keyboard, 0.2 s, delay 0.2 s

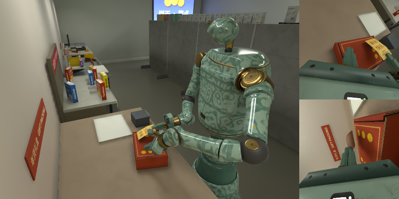R 18 603 913, -96 20 -19, 20 98 4, 0. L -23 604 740, -62 64 44, 37 -25 89, 0. Base. Camera 742, -1 42 91, 100 1 0

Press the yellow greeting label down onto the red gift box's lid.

R> d2 f1 s11
